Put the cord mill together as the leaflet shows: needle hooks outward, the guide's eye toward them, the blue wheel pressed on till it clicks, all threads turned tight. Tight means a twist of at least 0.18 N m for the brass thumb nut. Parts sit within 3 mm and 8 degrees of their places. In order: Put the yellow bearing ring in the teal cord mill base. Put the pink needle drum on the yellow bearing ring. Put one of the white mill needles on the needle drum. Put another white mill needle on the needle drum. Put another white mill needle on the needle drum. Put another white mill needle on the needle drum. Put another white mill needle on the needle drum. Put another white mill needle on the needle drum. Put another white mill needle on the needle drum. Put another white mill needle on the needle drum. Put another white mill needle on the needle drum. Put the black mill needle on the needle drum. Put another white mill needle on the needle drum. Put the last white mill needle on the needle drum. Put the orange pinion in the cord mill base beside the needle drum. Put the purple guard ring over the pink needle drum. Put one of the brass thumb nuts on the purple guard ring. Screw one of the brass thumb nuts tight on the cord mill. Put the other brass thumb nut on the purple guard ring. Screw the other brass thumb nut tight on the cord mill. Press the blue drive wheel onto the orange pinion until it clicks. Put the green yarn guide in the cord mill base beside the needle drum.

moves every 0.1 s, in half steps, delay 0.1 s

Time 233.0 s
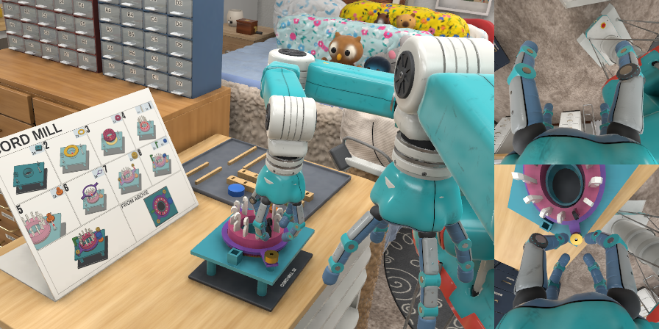C526 R523622444497600508579508439036t500475623i525500623m500524623r475500623e530574512 L549585361501600500490500600126t500573623i573500623m500427623r427500623e559545291

R510468599497462497500
R511490618497456497500
R510500627497452499500
R512504631497450499500
R512506631499450496500
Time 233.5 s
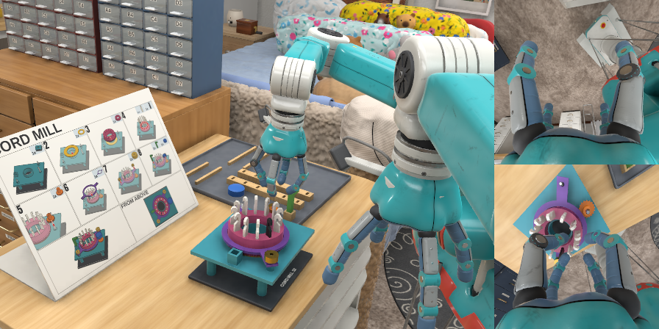C526 R525619476496600503597505475036t500475623i525500623m500524623r475500623e556568541 L549585361501600500490500600126t500573623i573500623m500427623r427500623e559546291

R511506629499450496500
R511506629499450496500
R511518623499454498500
R510538610499458498500
R507562581501468497500
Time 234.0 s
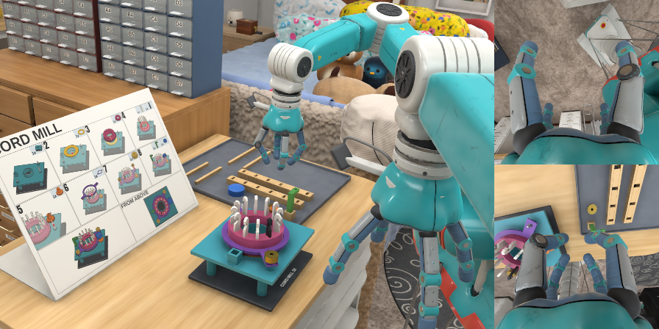C526 R528625509499600500598501518036t500475623i525500623m500524623r475500623e586556550 L550585361500600500490500600126t500573623i573500623m500427623r427500623e559546291

R503582546501482497500
R501590519500492500500
R502588506
R503572501
R502550499
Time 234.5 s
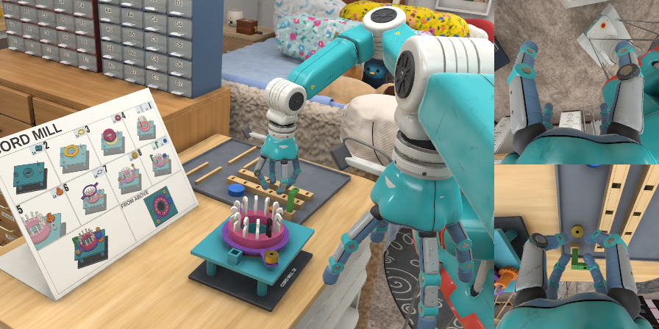C526 R528648515500600499596500527036t500475623i525500623m500525623r475500623e583562551 L549585361500600500490500600126t500573623i573500623m500427623r427500623e559546291

R502526499
R500508500
R500500500
hold
hold
hold
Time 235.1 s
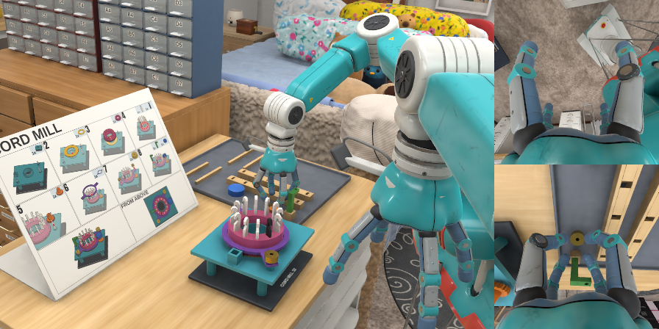C526 R528652515499600500596501526036t500475623i525500623m500525623r475500623e582564551 L549585361500600500490500600126t500573623i573500623m500427623r427500623e559545291

R499512503502500499500
R497528503
R499532503e481516497
R501526502
R500512500500500500500
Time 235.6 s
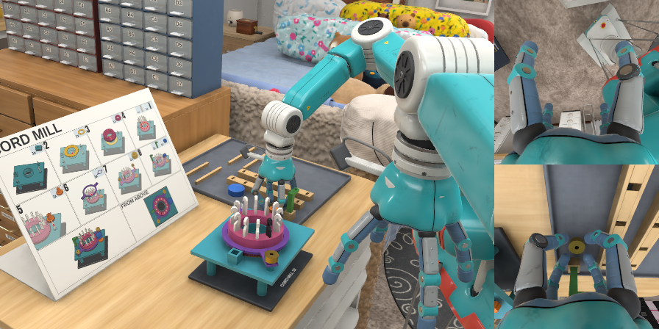C526 R527658516500600500596500526036t500475623i525500623m500525623r475500623e579567551 L549585361501600500490500600126t500573623i573500623m500427623r427500623e559546291

R503504501
hold
hold
Rt500504500i496500500m500496500r504500500
Rt500505500i495500500m500495500
Rm500495500r504500500
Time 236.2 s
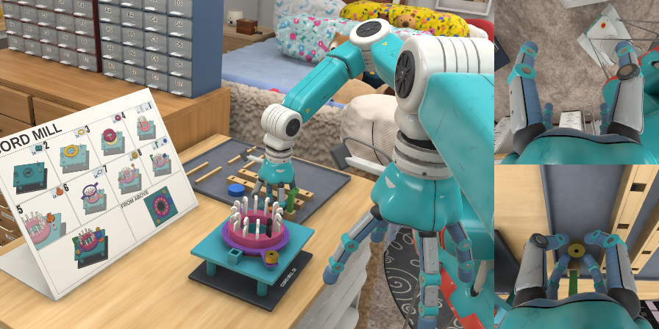C526 R528659516500600500596500526031t500478623i522500623m500522623r478500623e579568551 L549585361500600500490500600126t500573623i573500623m500427623r427500623e559546291

Rt500505500i495500500m500495500r505500500
Rt500505500i495500500m500495500r505500500
Rt500505500i495500500m500495500r505500500
Rt500499500i495500500m500499500r500500499
Rt500504498i494500497m500493497r506500497
Rt500509495i488500493m500487493r512500494
